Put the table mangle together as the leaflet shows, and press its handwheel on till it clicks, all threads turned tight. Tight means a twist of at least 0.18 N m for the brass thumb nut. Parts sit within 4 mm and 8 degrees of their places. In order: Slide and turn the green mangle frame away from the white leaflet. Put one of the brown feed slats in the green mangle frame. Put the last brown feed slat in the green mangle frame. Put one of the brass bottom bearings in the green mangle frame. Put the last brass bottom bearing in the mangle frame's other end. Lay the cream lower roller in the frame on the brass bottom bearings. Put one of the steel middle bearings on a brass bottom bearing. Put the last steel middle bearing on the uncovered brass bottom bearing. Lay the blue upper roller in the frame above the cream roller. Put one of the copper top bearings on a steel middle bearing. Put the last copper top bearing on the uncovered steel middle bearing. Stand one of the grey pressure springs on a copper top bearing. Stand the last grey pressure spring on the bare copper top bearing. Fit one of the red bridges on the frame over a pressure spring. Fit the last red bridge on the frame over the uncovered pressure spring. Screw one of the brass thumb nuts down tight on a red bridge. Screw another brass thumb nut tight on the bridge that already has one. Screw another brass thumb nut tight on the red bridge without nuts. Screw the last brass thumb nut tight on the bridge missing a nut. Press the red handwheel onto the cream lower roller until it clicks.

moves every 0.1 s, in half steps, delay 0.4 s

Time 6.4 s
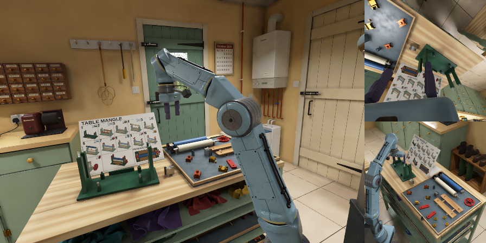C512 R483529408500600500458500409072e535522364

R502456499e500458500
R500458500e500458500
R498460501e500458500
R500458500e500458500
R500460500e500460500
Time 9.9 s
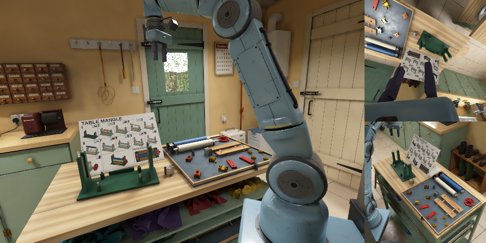C512 R472482412494600498443495418044e533464365

R430586518478564520500
R436582517476562519500
R437582512473562517500
R436582508471562516500
R437580506469560514500
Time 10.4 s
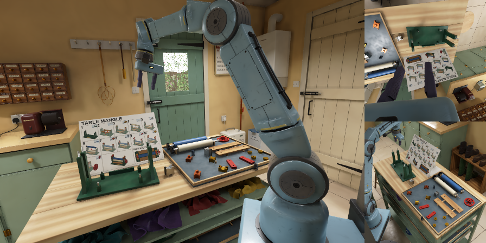C512 R453507418473596492411472463044e526467367

R439580503465560515500
R440580501463556516500
R438584500458556515500
R435586496456554514500
R432588493455552512500
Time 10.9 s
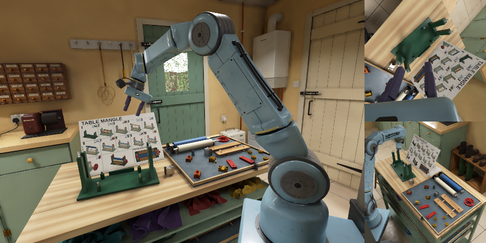C512 R435529420453587486413457526044e517472370

R432588491453548510500
R431592489453544510500
R431598487453542510500
R434592484461534508500
R440582485469524508500
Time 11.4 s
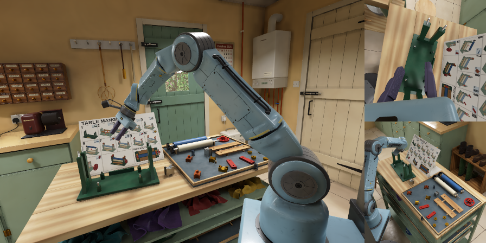C512 R416555418434572480449475582044e504483376

R455562487481514505500
R471540491490506503500
R483518492
hold
R499500498
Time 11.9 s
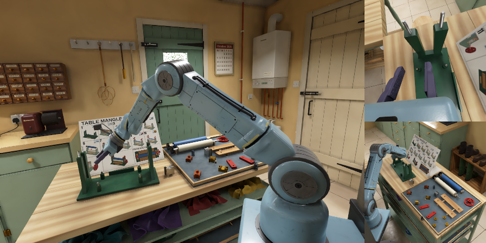C512 R400576415425562478472500596044e491499382

hold
hold
hold
R493504498500500500490
R486510493
R474522488
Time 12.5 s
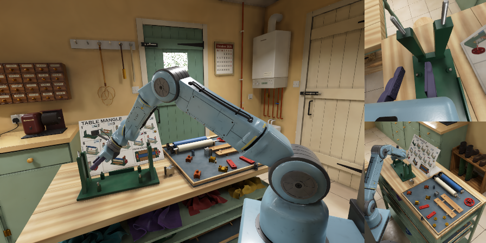C512 R399578414424562478472500596044e489501382

R465530486500498500500
R461534485
R463530487
R471522491
R480516495
R493506498
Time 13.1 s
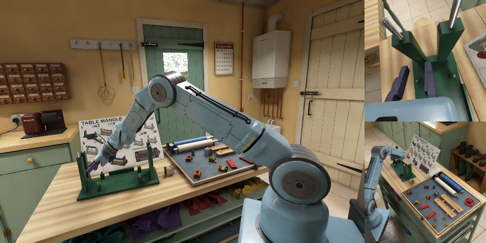C512 R393583412425562477471500596034e484508382

R501500496
hold
hold
hold
R499500498500500500466
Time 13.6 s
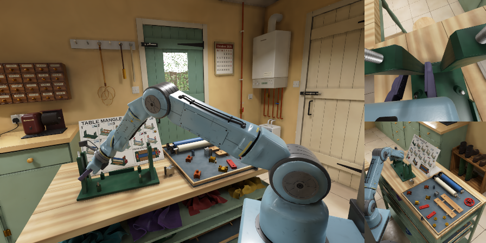C512 R387588410425562477471500596034e481512381

hold
hold
hold
hold
hold
hold
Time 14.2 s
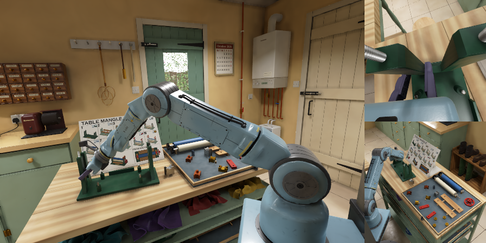C512 R387588410425562478471500596024e481512381

hold
R501498496
R500498492
R502496485500498500500e499494488
R505494478500496500500e498490486
R506494467500494500500
R510494460500490500500
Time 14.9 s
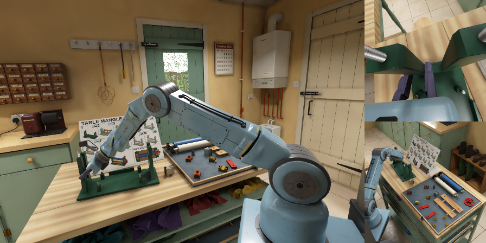C512 R387588410424562478472500596024e481512381

R511494456500488500500
R513494453500488500500
R513494455500488500500
R513494455499488502500
R514492457499490502500
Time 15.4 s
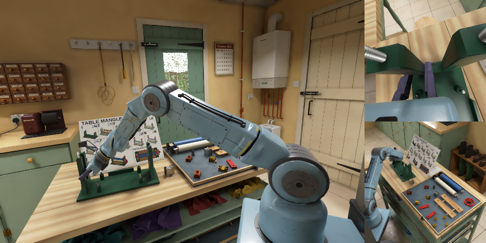C512 R388588407426562475468500595024e481510380

R516492457499490502500
R516492457498490501500
R514492459500490500500
R515492461501490502500
R517492461499490502500
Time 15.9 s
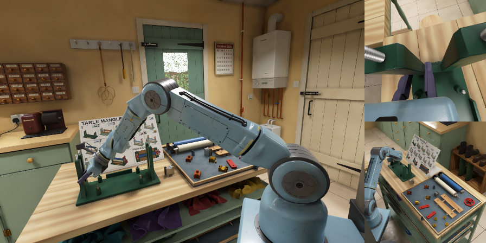C512 R390588401428562469460500592024e482509379

R517490461499490502500
R517490462499490502500
R519490462499490502500
R520490464499490502500
R521490461498490501500
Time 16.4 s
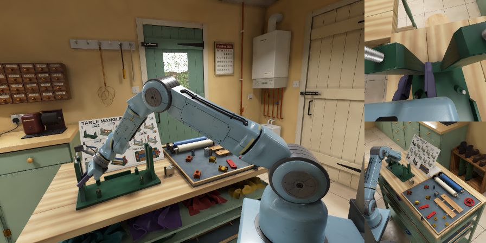C512 R392588395431562463453500588024e483507378

R520490464498490501500
R520490466500490500500
R520490466499492502500
R522490467498490501500
R522490467499492502500
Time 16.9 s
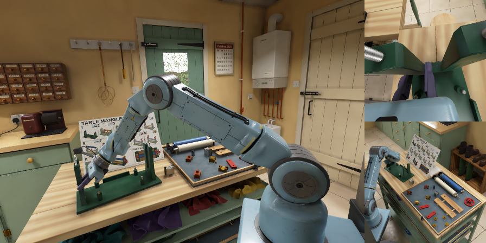C512 R395588390434562458446500584024e483505377

R524490467499492502500
R524490467498490501500
R523490469499492502500
R525490469498490501500
R525488469498490501500
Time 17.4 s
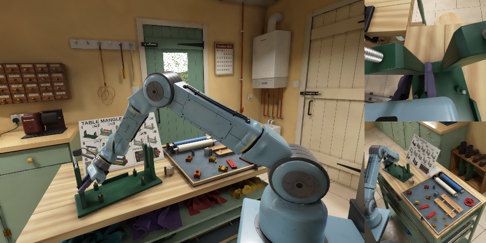C512 R398588385437562453440500580024e484503377

R525488471499492502500
R525488471498492501500
R524488473498492501500
R524488473499492502500
R523488476498492501500
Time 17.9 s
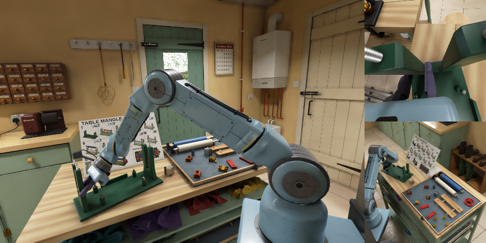C512 R402588380441562449434500575024e486502377

R521488478
R518488483498496501500
R513488486
hold
hold
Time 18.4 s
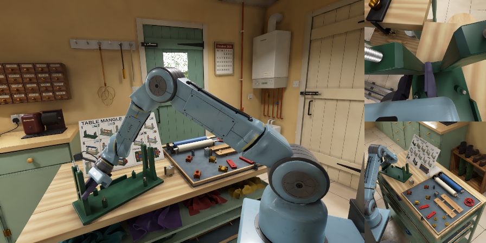C512 R405588376444562445430500571024e487500376

hold
hold
R503494497500500500500
R502498499500500500512
R500500500
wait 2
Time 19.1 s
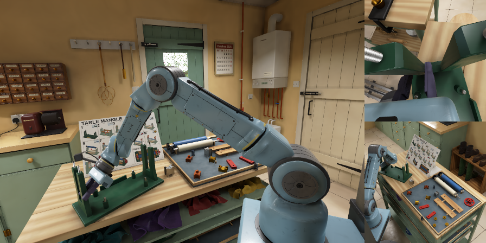C512 R406588375445562444429500570024e486500376

hold
hold
R506490509
R513480519
R527468534
R542462543
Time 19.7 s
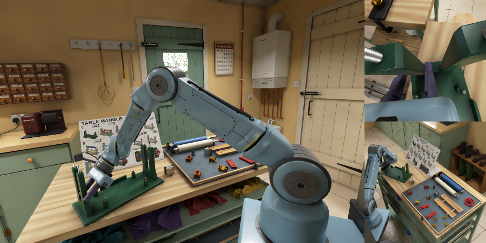C512 R406588375445562444429500570036e486501376

R562466548503500495500
R579482548504502491500
R598494543507504486500
R613502539511508479500
R623502530514508474500
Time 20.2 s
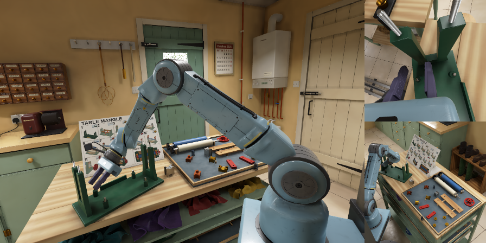C512 R416581385446564445429500570036e494493379

R628504524515510471500
R629506528517512471500
R623506536519512468521
R616504557520514466500
R606504576522514467500
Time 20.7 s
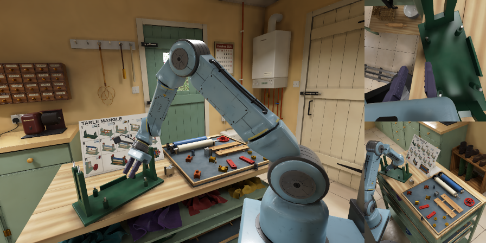C512 R447580394456578456435506575036e507480377

R590504592523514469500
R578504608523516469500
R565504615522514472500
R561504616521512476500
R567502613519512478500
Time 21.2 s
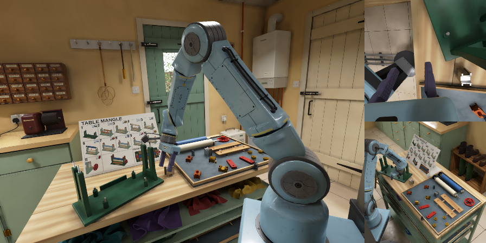C512 R477582411477594477447507584057e514474373

R576502608518512481500
R585502596513510486500
R597502586508506492500
R599500578505502497500
R600500573
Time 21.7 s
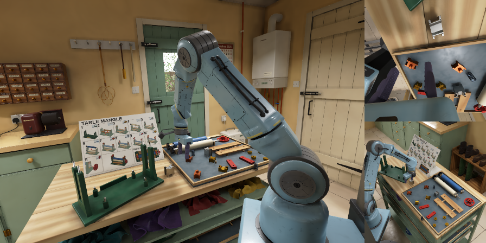C512 R495582442496600496459502591057e510481381

R600500573
R602502575
R600502573
R597502572
R600502573
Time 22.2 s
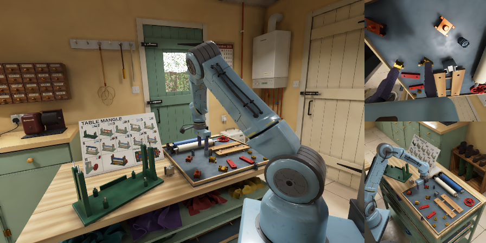C512 R523582464500600500461500592057e519485397

R602504573
R596510568
R582518559
R564528547
R543534532
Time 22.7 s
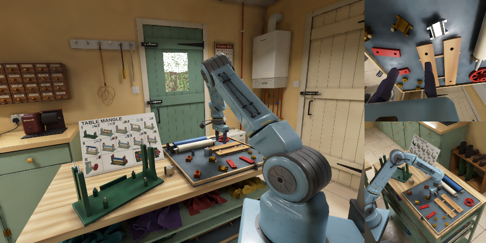C512 R551583484500600500461500592057e533493415

R523532517
R513528511
R508516506500500500500
R502506501
R500500500
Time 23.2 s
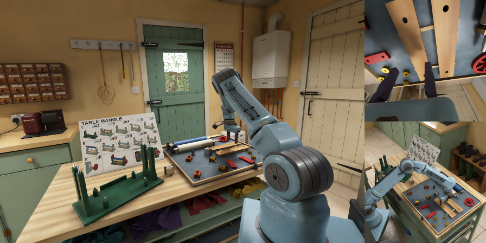C512 R566591496500600500461500592057e543503426

hold
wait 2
R500510500
R498524501
R498542501
R500552500
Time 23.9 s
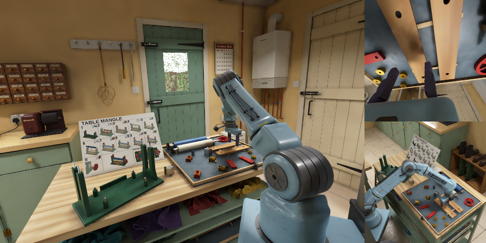C512 R567592496500600500461500592057e544505427

R500544500
R500528500
R499514498
R501504496
hold
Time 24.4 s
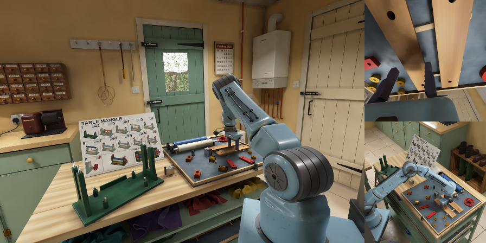C512 R567602496500600500461500592057e544510430

hold
R502500499500500500460
R502500499500500500460
R500500500500500500460
R500500500500500500460
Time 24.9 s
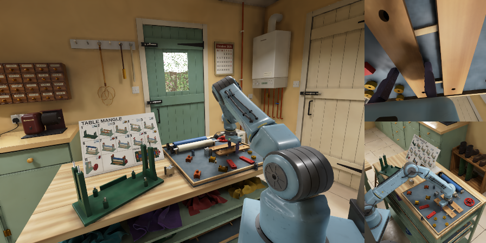C512 R567605496500600500461500592057e544511431

R500500500500500500490
R500500500500500500490
R500500500500500500490
hold
hold
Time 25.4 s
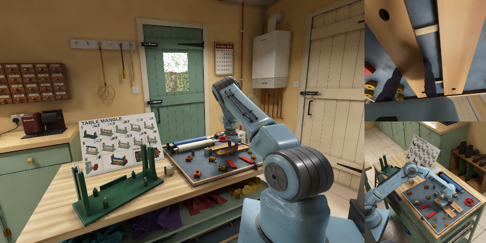C512 R567605496500600500461500592047e544510431

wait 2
R500486500
R498470501
R497456497
R492452494
R475456482
R455468468
R430476452
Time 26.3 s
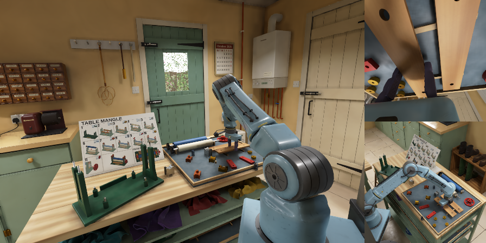C512 R566599495500600500461500592047e543507429

R414482438
R403484430
R398486427
R401486429
R401486429
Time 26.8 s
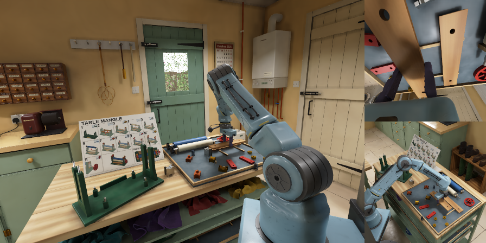C512 R552591485500600501461499592047e534496418

R403486430
R403486430
R410486431500498500500
R421488426500496500500
R436488413500494500500
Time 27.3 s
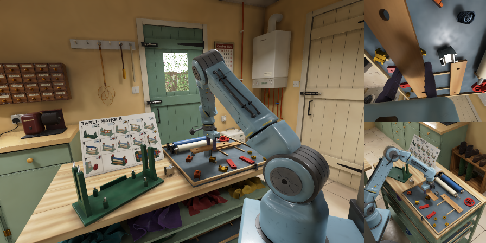C512 R524587465500600500461500592047e519487400

R449490400500492500500
R460490386500490500500
R471490381498490501500
R476490382498492501500
R473490381500490500500
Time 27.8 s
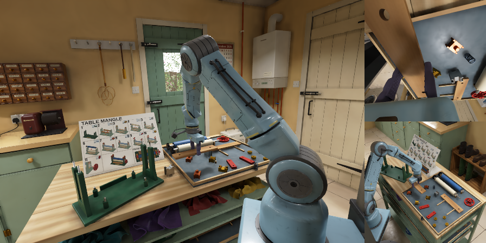C512 R503583439500600501456499590047e512479381

R465490383499488498500
R460488395498488499500
R449490414498490501500
R440490435500490500500
R425490459500488500500
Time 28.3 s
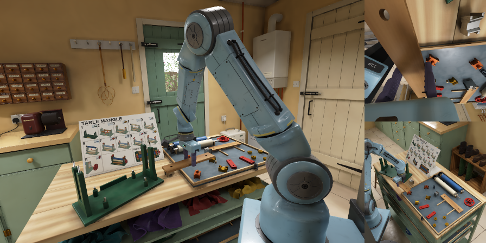C512 R496581409500600501449499586047e516469359

R412490478498488501500
R394492497498488501500
R383490512500488500500
R377492522501488502500
R382494524501490502500
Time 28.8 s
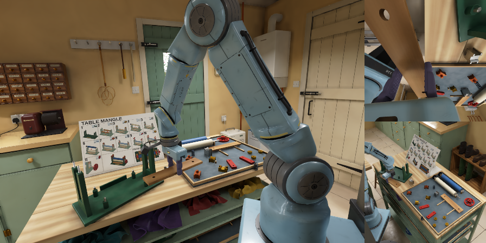C512 R478578393500600500440500580047e513470348

R393502519500492500500
R407512514500492500500
R435522511501494502500
R456530507501496502500
R473548507501496502500
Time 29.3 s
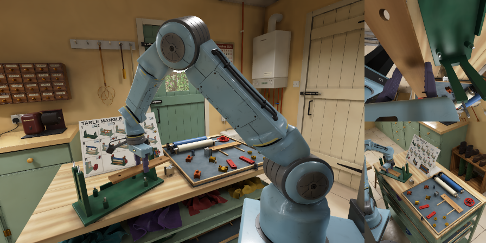C512 R446576398501600500432500574047e496482350

R483562506500496500500
R491554504
R498538501
R502518499
hold
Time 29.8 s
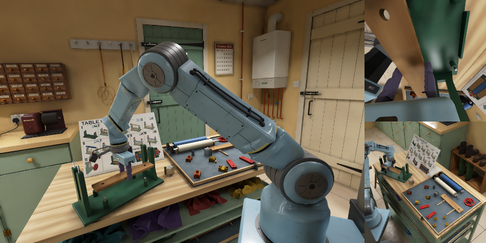C512 R434587400500600500429500570047e485493353

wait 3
R500502500
R500504500501498502500
R500508500e497506495
R500510500
R500512500
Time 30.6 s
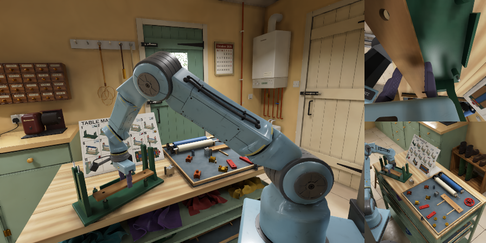C512 R434593400500600500429500570047e483496354

R500510500
R500510500
R500510500
R500510500
R500512500
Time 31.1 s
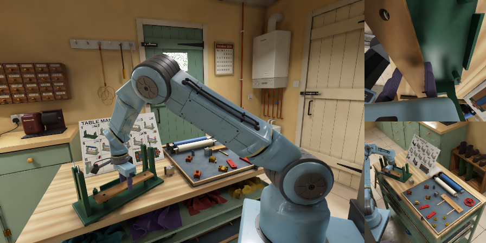C512 R434595400499600500428499570047e482498354

R500512500
R500508500
R500504500
hold
hold
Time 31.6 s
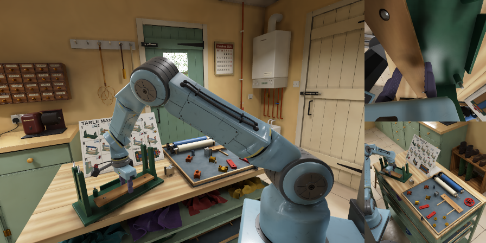C512 R434599400499600500428499570047e481499354

R500500500500500500510
R500500500500500500509
hold
hold
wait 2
R498490501
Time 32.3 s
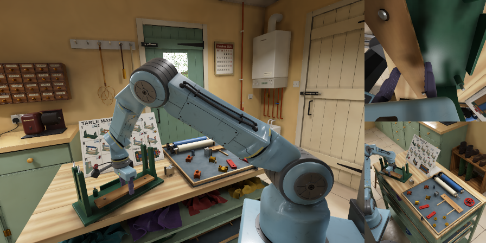C512 R434599400499600500428499570056e481500354

R499476502
R502456506
R508442508500502500500
R520440513
R532450521500504500500
R547458529500504500500
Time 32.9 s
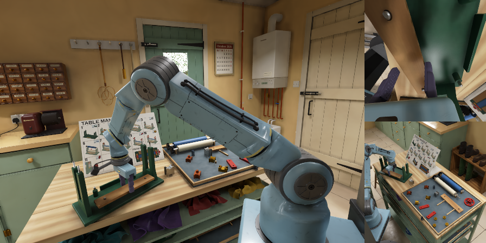C512 R434594400499600500428499570056e483497354

R564468533500506500500
R581478535500508500500
R592488534500508500500
R598496536500510500500
R600502534499510498500
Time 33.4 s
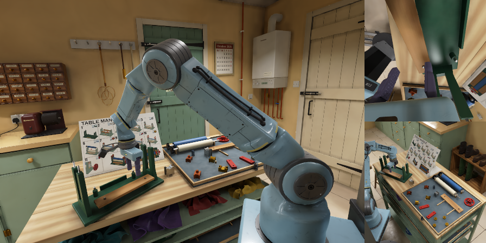C512 R445581407499600500431499572056e492487355

R598506536499510498500
R595508541500512500500
R591508549500512500500
R585508556499510498500
R580510568499510498500
